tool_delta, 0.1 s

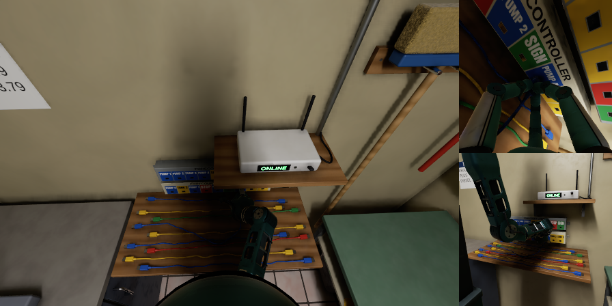R 52 766 469, -2 48 88, 86 -44 26, 5, tips 0 -15 151, 2 1 150, -14 8 151. Base. Camera 1733, 0 73 68, 100 0 0

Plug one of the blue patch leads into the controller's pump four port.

R503502507500500500495t499520488i494495496m520480483 B500500500
